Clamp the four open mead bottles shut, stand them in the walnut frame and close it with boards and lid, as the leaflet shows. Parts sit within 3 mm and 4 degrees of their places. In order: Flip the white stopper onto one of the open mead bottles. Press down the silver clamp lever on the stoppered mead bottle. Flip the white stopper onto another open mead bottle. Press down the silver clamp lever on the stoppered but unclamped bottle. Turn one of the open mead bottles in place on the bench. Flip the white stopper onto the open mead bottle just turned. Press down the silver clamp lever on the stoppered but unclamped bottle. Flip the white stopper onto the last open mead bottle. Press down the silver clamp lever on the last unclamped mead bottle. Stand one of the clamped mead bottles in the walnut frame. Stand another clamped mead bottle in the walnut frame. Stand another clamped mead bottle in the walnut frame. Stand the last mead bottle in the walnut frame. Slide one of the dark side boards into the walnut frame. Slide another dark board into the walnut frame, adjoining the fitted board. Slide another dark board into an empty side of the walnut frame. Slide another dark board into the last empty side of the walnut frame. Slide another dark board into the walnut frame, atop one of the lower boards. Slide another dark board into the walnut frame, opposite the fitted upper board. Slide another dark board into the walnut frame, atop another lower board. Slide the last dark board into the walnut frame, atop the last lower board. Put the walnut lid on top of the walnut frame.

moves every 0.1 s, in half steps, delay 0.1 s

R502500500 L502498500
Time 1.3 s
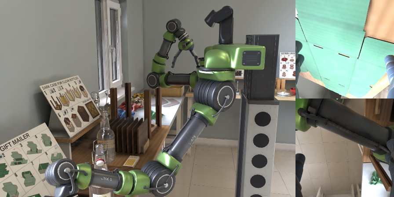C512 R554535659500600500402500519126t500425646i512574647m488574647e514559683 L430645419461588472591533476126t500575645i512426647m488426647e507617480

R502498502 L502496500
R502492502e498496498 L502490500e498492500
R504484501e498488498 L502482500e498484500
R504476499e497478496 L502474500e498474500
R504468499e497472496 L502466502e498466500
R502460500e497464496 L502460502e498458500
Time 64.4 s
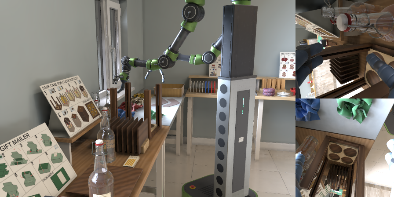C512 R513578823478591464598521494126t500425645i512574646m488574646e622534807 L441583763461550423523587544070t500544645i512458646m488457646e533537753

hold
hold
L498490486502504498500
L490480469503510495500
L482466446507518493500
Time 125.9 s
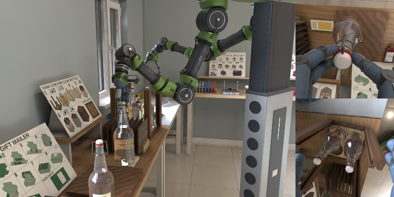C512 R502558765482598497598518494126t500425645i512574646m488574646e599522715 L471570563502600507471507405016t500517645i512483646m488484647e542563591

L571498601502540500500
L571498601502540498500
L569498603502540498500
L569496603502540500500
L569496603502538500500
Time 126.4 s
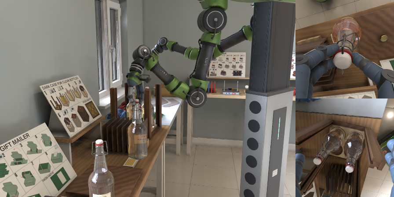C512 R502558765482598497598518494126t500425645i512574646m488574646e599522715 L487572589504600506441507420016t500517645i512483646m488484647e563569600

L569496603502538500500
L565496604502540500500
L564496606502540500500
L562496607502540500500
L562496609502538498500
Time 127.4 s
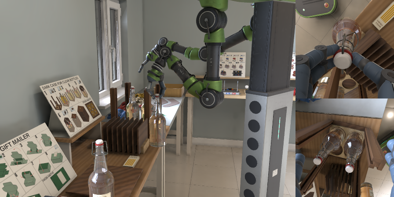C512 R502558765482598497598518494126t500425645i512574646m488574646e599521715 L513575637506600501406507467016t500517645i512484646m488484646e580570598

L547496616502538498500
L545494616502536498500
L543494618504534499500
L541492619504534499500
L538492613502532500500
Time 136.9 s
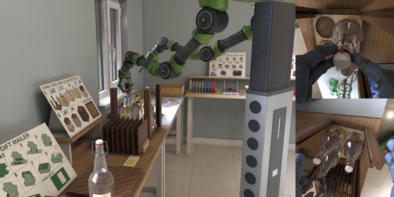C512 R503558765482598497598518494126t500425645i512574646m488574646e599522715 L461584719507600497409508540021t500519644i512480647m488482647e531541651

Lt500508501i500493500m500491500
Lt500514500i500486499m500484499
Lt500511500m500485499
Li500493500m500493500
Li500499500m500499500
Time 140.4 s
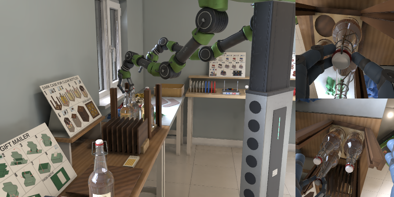C512 R502558765482598497598518494126t500425645i512574646m488574646e599522715 L461584719507600497406508534023t500518646i512478647m488479647e532540651

Lt500489495i500509497m500508497
Lt500479489i500518494m500517494
Lt500479489i500519494m500518494
Li500518494m500517494
L506494497t500480490m500517494
L504492497t500479490i500518494
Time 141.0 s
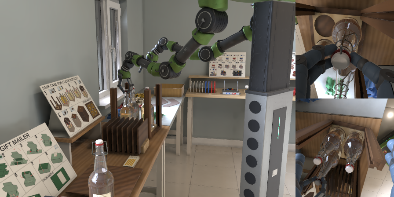C512 R502558765482598497598518494126t500425645i512574646m488574646e599522715 L461584719507600497406508534017t500515645i512480646m488481646e532540651

L504490497i500518493m500518493
L504486499t500476487i500521492m500520492
L504484499t500473485i500523491m500522491
Lt500472484i500524490m500523490
L504484499
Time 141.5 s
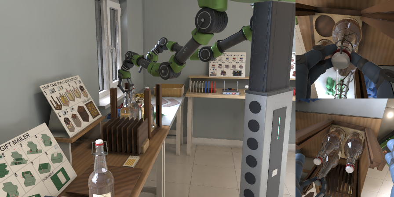C512 R502558765482598497598518494126t500425645i512574646m488574646e599522715 L461584719507600497406508534017t500514645i512480646m488482646e532541651

L504482501
hold
L502482502
L502482502
L502482500500498500500
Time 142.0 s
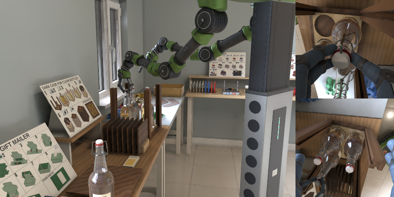C512 R502558765482598497598518494126t500425645i512574646m488574646e599522715 L461583719507600497406508534016t500514644i512480646m488482646e532540651

hold
L504484499
hold
hold
L506486499500502500500
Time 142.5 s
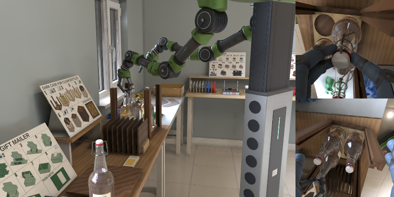C512 R502558765482598497598518494126t500425645i512574646m488574646e599522715 L460583720507600497406508534016t500514644i512480646m488482646e531540651

L506488497500504500500
hold
L504478497500504500500
L504478499500506500500
L504480499
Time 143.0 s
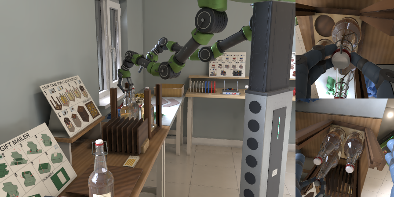C512 R502558765482598497598518494126t500425645i512574646m488574646e599522715 L460582720507600497407507536016t500514644i512480646m488482646e531540651

L506490497500504500500
L506494497
L506494497
L504494499
Lt500473485i500525489
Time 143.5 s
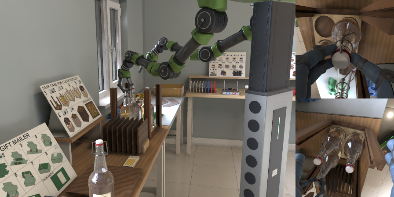C512 R502558765482598497598518494126t500425645i512574646m488574646e599522715 L460583719507600497408507538016t500514644i512480646m488482646e532541651

hold
hold
hold
hold
hold
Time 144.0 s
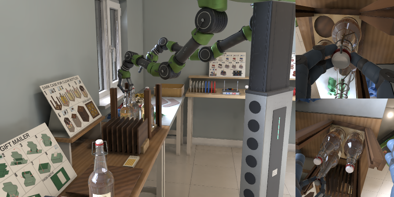C512 R502558765482598497598518494126t500425645i512574646m488574646e599522715 L460583720507600497408507538016t500514644i512481646m488482646e532541651

L508484497
hold
hold
hold
L504486499
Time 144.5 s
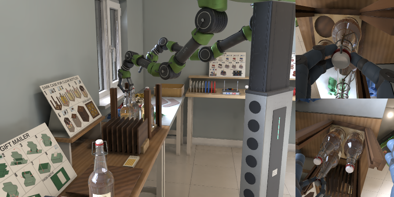C512 R502558765482598497598518494126t500425645i512574646m488574646e599522715 L461583719507600497408507538016t500514644i512481646m488482646e532541651

hold
hold
L504488499
L506492499
hold
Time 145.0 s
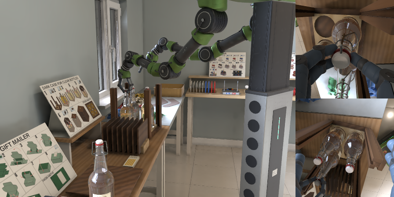C512 R502558765482598497598518494126t500425645i512574646m488574646e599522715 L461583720507600497408507538016t500514644i512481646m488482646e532541651

hold
hold
L504488497
hold
L504498497t500480490i500519492m500517493
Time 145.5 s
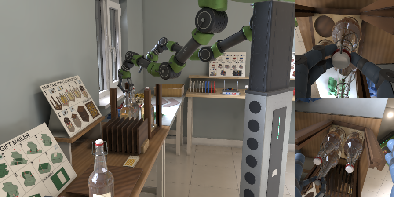C512 R502558765482598497598518494126t500425645i512574646m488574646e599522715 L461583719507600497408507538016t500514644i512481646m488482646e532541651

Lt500493497i500507498m500506498
Lt500501500i500499500m500499500
Lt500502500i500498500m500498500
Lt500503500i500497500m500497500
Lt500503500i500496500m500496500
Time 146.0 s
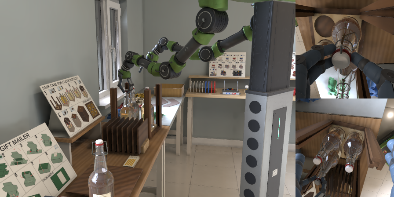C512 R502558765482598497598518494126t500425645i512574646m488574646e599522715 L461583720507600497408507538022t500517645i512477647m488479646e532540651

Lt500515500i500488500m500487500
Li500487500m500485500
Li500493500m500491500
Li500499500m500498500
L504496499t500502501i500502500m500502500
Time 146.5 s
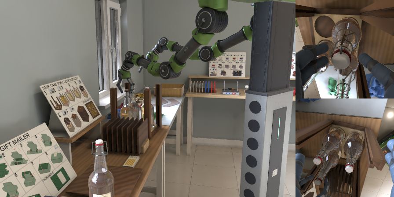C512 R502558765482598497598518494126t500425645i512574646m488574646e599522715 L461584719507600497408507538049t500532645i512467647m488466646e532540651

L504486499
L504474499
L504466499
L504462497
L504462497
L502464498
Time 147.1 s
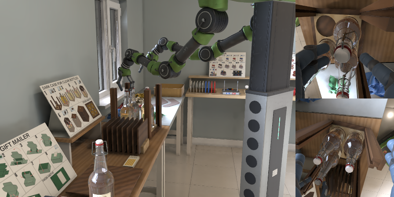C512 R502558765482598497598518494126t500425645i512574646m488574646e599522715 L461579719507600497408507538049t500533646i512468647m488468647e531540651

L502476500
hold
L504494499
hold
hold
hold
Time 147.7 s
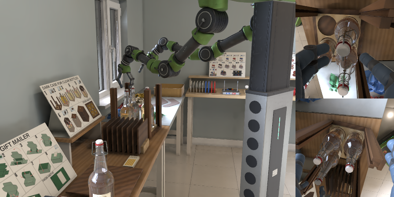C512 R502558765482598497598518494126t500425645i512574646m488574646e599522715 L461574719507600497408508538049t500533646i512468647m488468647e531539652

hold
L502500500
L500500500
hold
L502498498
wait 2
L503482493500498500500t500508500i500492500m500492500
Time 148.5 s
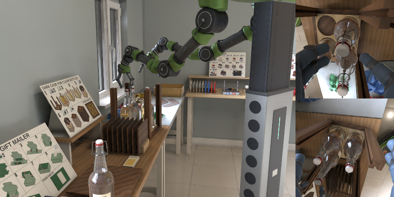C512 R502558765482598497598518494126t500425645i512574646m488574646e599522715 L461575719507600497408508538049t500533646i512468647m488468647e530539652

L503466481500492500500t500509500i500491500m500491500
L501456451502480502500
L501460414500470500500
L501468382500462500500
L498474362500458498500
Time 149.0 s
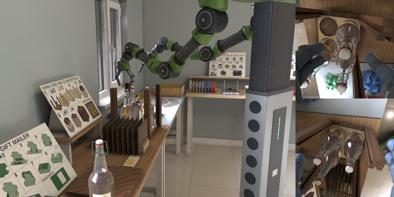C512 R502558765482598497598518494126t500425645i512574646m488574646e599522715 L460568710507600498404507526066t500542646i512459647m488459647e531543647

L498482354500458498500
L496486350498460498500
L496490350498462498500
L496492350498462498500
L498494350498464498500
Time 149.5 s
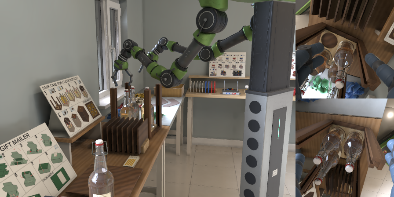C512 R502558765482598497598518494126t500425645i512574646m488574646e599522715 L459565681507600501400507498066t500542646i512459647m488459646e533551635

L498496350498464498500
L498498350498464498500
L496498350498464498500
L496498350498466498500
L496500350498466498500
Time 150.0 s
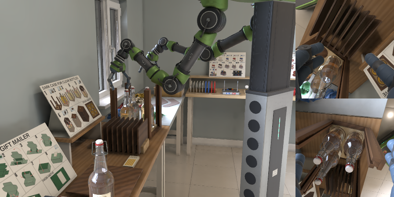C512 R502558765482598497598518494126t500425645i512574646m488574646e599522715 L458564648508600503405508471066t500542646i512459647m488459646e534557621

L498500350498466498500
L498500352498466498500
L498500352498466498500
L498500352498466498500
L498500352498466500500
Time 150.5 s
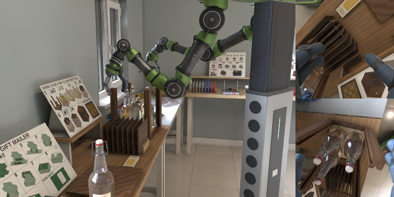C512 R502558765482598497598518494126t500425645i512574646m488574646e599522715 L457564615508600504416509447066t500542646i512459647m488459646e535559609

L498500352498466500500
L500502352498466500500
L500502352498466500500
L500502352498466500500
L500502352498466500500
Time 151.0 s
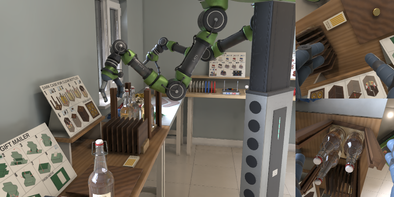C512 R502558765482598497598518494126t500425645i512574646m488574646e599521715 L456565579507600506434510425066t500542646i512459647m488459646e533558594

L500502352498464500500
L500504352498464500500
L500502352498464500500
L500504352498466502500
L502504351496466503500
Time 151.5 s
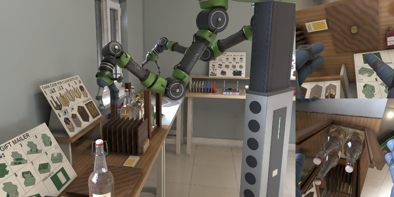C512 R502558765482598497598518494126t500425645i512574646m488574646e599521715 L455567546506600508457510410066t500542646i512459647m488459646e528554581

L502506351496464503500
L502508353498462502500
L500510354498462502500
L500514354498460502500
L501518356498458502500
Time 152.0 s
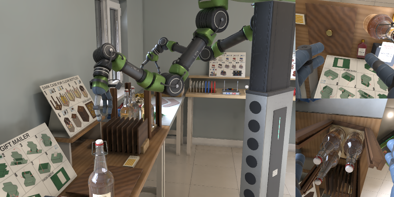C512 R502558765482598497598518494126t500425645i512574646m488574646e599521715 L454569513502600509484509402066t500542646i512459647m488459646e523544565

L503524367498458502500
L502532386498460502500
L503540426498472502500
L502544467
L503532493
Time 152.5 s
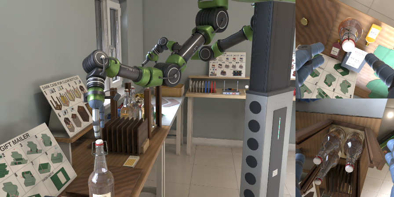C512 R502558765482598497598518494126t500425645i512574646m488574646e599521715 L454575489500600509511509401066t500542646i512459647m488459646e520534554

hold
L502502502498500500500
hold
hold
L506510501500496500500t500496500i500504500m500504500
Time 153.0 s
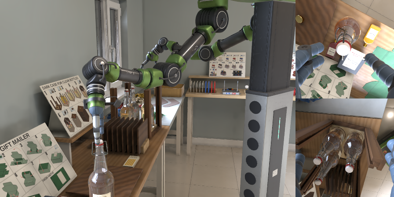C512 R502558765482598497598518494126t500425645i512574646m488574646e599521715 L454579488499600508513508401066t500542646i512459647m488459646e520534554

L509520505500494500500t500495500i500505500m500505500
L509530505i500505500m500505500
L505532503t500495500i500505500m500505500
L504534501t500495500i500505500m500505500
L504530501t500495500i500505500m500505500
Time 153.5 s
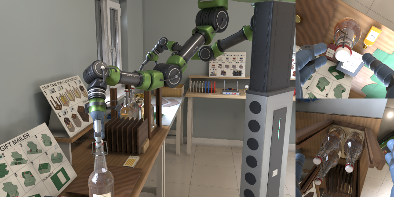C512 R502558765482598497598518494126t500425645i512574646m488574646e599521715 L455584488499600508515508401056t500537646i512464647m488464647e521535555

L504520499t500494500i500505500m500505500
Lt500494500i500505500m500505500
Lt500494500i500506500m500505500
Lt500494500i500506500m500505500
Lt500494500i500506500m500505500
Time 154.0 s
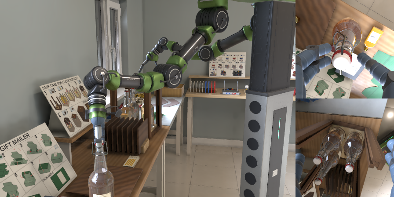C512 R502558765482598497598518494126t500425645i512574646m488574646e599521715 L455588488499600508515508401040t500528646i512472647m488471647e521536555

Lt500494500i500506500m500505500
Lt500494500i500506500m500505500
Lt500494500i500506500m500505500
Lt500494500i500506500m500505500
Lt500494499i500501499m500505500
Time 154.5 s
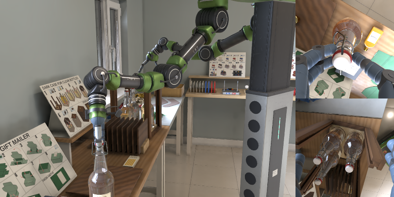C512 R502558765482598497598518494126t500425645i512574646m488574646e599521715 L455588488499600508515508401023t500519646i512480647m488479647e521536555

Lt500497499i500502499m500501500
Lt500487494i500511496m500509497
Lt500477488i500520492m500517493
Lm500518493
Lt500479490i500519493
L502494502
L502490502
L502484502
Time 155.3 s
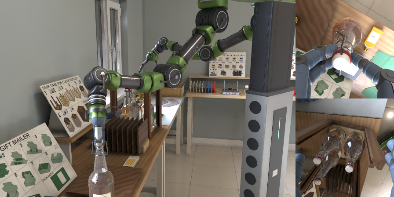C512 R502558765482598497598518494126t500425645i512574646m488574646e599521715 L455588488499600508515508401018t500516645i512481646m488481646e521536555

L504476499t500477488i500521491m500519492
L504468499t500474486i500524490m500521491
L504454499t500471484i500526489m500523490
L504440499
L504436499
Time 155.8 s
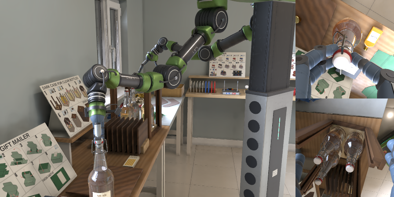C512 R502558765482598497598518494126t500425645i512574646m488574646e599521715 L455584488499600508515508401016t500515645i512482647m488482646e521536555

L506430499
L506446499
hold
hold
hold
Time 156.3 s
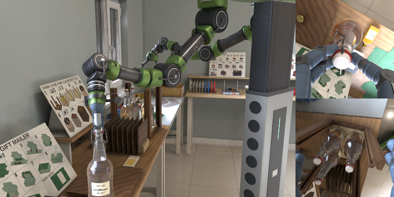C512 R502558765482598497598518494126t500425645i512574646m488574646e599521715 L455577488499600508515508401016t500515645i512482647m488482646e520535554

hold
hold
hold
L507484503
hold
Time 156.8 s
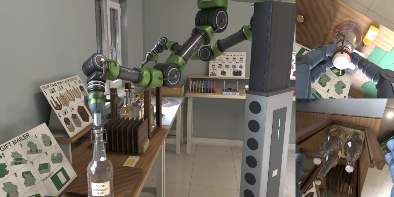C512 R502558765482598497598518494126t500425645i512574646m488574646e599521715 L455577488499600508515508401016t500515645i512482647m488482646e520535554

hold
L506486501
hold
hold
L507486507
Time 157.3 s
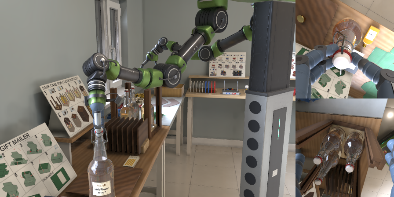C512 R502558765482598497598518494126t500425645i512574646m488574646e599521715 L455576488499600508515508401016t500515645i512482647m488482646e521535554

L510486512500502500500
L515488526500506500500
L518488535500510500500t500472485i500525488
L523486551500514502500
L530486564500516502500
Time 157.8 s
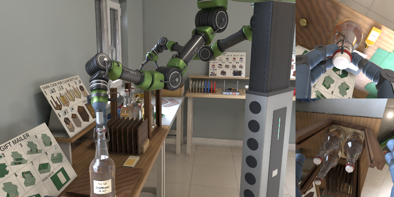C512 R502558765482598497598518494126t500425645i512574646m488574646e599521715 L457576494499600507510507401016t500515645i512482647m488482646e523541559

L534486579500520500500
L539486591502524500500
L542486600502526500500
L546486608502528500500
L550486611502528500500
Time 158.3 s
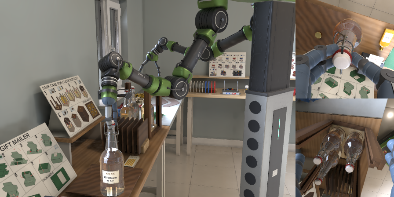C512 R502558765482598497598518494126t500425645i512574646m488574646e599521715 L464576512501600507494507400016t500515645i512482647m488482646e531551568

L549486613502530500500
L549486613502530500500
L549488613500530500500
L551488613500530500500
L549488613502530500500
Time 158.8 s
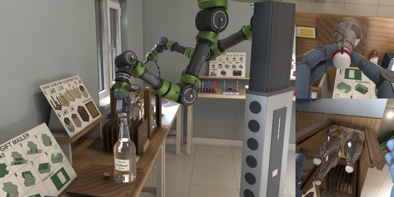C512 R502558765482598497598518494126t500425645i512574646m488574646e599521715 L475576540503600506470507405016t500515645i512482647m488482646e546563585

L549488613502530500500
L548488611502530500500
L551488613502530500500
L551488613502530500500
L549488613502532500500
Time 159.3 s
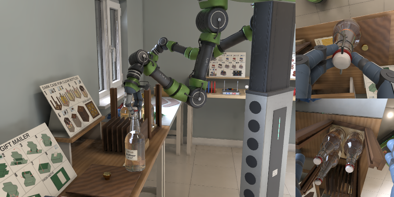C512 R502558765482598497598518494126t500425645i512574646m488574646e599521715 L485576565504600506449507414016t500515645i512482647m488482646e560568595

L548490611502532500500
L548490611502532500500
L550490611502530500500
L551488613502530500500
L549488613502532500500
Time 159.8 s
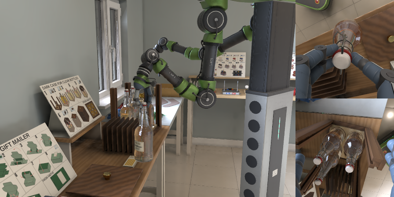C512 R502558765482598497598518494126t500425645i512574646m488574646e599521715 L495576590506600505430507429016t500515645i512482647m488482646e574570600

L549490613502532500500
L549490613502532500500
L549490613502532500500
L547490614504532499500
L545490614504532499500
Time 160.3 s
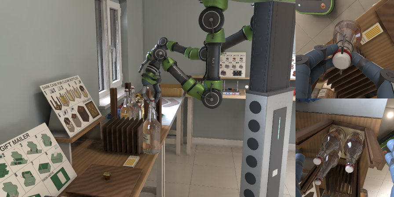C512 R502558765482598497598518494126t500425645i512574646m488574646e599521715 L505576615507600503414507449016t500515645i512482647m488482646e582570599

L544492608502530500500
L532492576502522500500t500473486i500526488m500523489
hold
L508490511
hold
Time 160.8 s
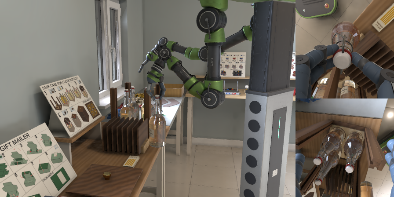C512 R502558765482598497598518494126t500425645i512574646m488574646e599521715 L510576630507600503408508462016t500516645i512483647m488483646e582570598

hold
hold
hold
L502490500
L500492500
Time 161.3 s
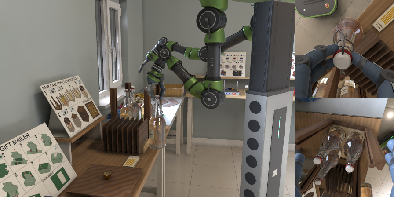C512 R502558765482598497598518494126t500425645i512574646m488574646e599521715 L510576630507600503408508462016t500516645i512483647m488483646e582570598

hold
hold
hold
hold
hold
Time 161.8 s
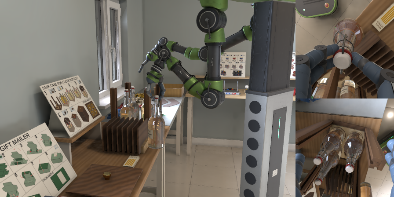C512 R502558765482598497598518494126t500425645i512574646m488574646e599522715 L510577630507600503408508462016t500516645i512483647m488483646e582570598

L519488539500512500500
L532488580500522500500
L542490610502530500500
L543490616502532500500
L543490616502532500500
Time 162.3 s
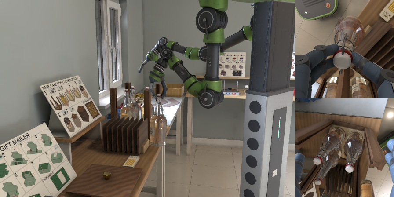C512 R502558765482598497598518494126t500425645i512574646m488574646e599521715 L515577646508600501403508476016t500516645i512483647m488483646e579570600

L543488616502532500500
L541488615504534499500
L539488615502534500500
L534488614502534500500
L533488616502532500500
